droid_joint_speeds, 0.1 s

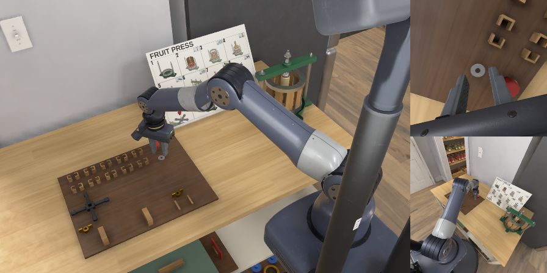R joints -26 73 42 0 65 76, 632 277 47, 1 0 -100, 77 64 1, 32. Torso joints 546. Base. Camera -342 578 1041, 66 -32 -68, -48 -88 -4

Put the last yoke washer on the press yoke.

[0.00, 0.15, -0.05, 0.00, -0.10, 0.00, 0.71, -0.001, 0.000, 0.000, 0.00]
